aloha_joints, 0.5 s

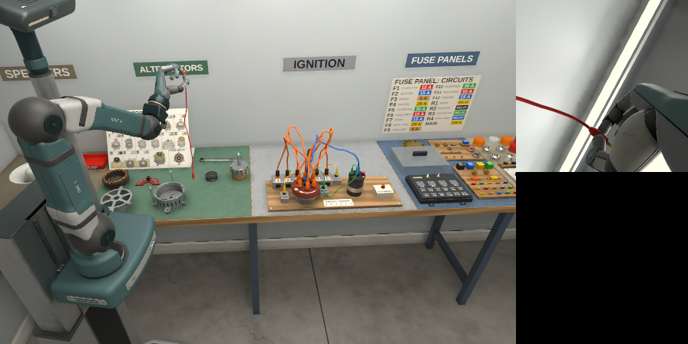R joints -75 -9 134 -69 -58, 207 483 1500, 71 69 18, -59 42 69, 0, tips 19 36 106, 19 54 108, 7 45 63. Torso joints 745. Base. Camera 607 -596 1895, -13 80 -58, 99 14 -2
[-1.317, -0.163, 2.346, -1.205, -1.012, 0.00, 0.019, 0.036, 0.106, 0.019, 0.054, 0.108, 0.007, 0.045, 0.063, 0.745, 0.000, 0.000, 0.000]

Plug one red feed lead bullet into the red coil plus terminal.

[-1.317, -0.164, 2.346, -1.205, -1.012, 0.00, 0.020, 0.043, 0.103, 0.021, 0.047, 0.103, 0.007, 0.045, 0.063, 0.745, 0.000, 0.000, 0.000]
